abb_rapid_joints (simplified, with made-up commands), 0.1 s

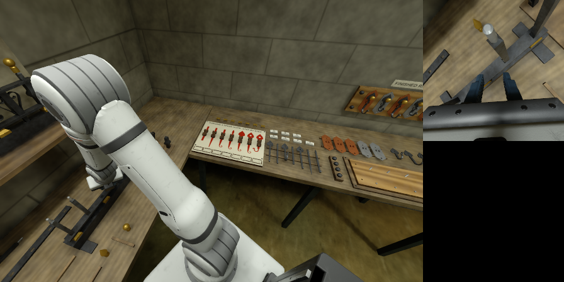R joints -12 28 126 -3 -2 27, 570 104 131, 46 10 -88, -16 -97 -19, 34. Torso joints 539. Base. Camera -22 89 774, 48 -53 -70, -74 -67 0
MoveAbsJ [-11.5,28.0,126.1,-3.3,-2.0,26.9], v10, fine, tool0;
g_MoveTo 34.4;
Set_torso [538.8];
Set_base [0.0,0.0,0.0];

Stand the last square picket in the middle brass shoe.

MoveAbsJ [-12.5,28.4,124.3,-4.1,1.0,32.6], v80, fine, tool0;
Set_base [-0.2,0.0,0.0];
